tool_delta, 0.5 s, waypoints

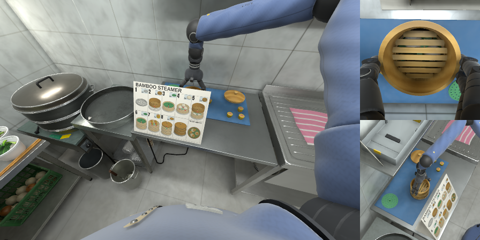R 82 497 677, 0 100 -1, -96 0 29, 151, tips 0 -90 177, 15 83 179, -15 84 179. Base. Camera 619, 0 75 66, 100 0 0

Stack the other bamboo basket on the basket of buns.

R501500500500500500501t500497499i500503500m500503500 B500500500
